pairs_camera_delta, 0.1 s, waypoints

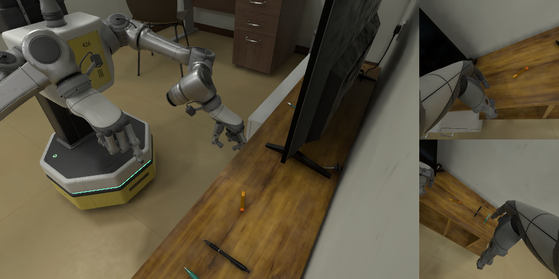R -206 19 576, 0 74 67, 82 38 -42, 74, tips 9 -10 133, 17 112 134, 7 47 81, -11 44 71. L 60 28 812, -3 80 60, -97 -16 17, 17, tips 16 -27 122, 17 -73 124, 6 -47 80, -11 -43 71. Camera 674, 0 -74 -67

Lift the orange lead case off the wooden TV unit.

R: position x=+0 y=+0 z=+0 grip=+1 thumb thumb_x=+0 thumb_y=+0 thumb_z=+0 index index_x=+0 index_y=+0 index_z=+0 middle middle_x=+0 middle_y=+0 middle_z=+0 ring ring_x=+0 ring_y=+0 ring_z=+1 | L: position x=+9 y=+44 z=-21 rotation rx=-1.4 ry=-1.8 rz=-2.5 grip=-5 thumb thumb_x=+0 thumb_y=-1 thumb_z=+0 index index_x=+0 index_y=+1 index_z=+0 middle middle_x=+1 middle_y=+0 middle_z=+0 ring ring_x=+1 ring_y=+0 ring_z=+0
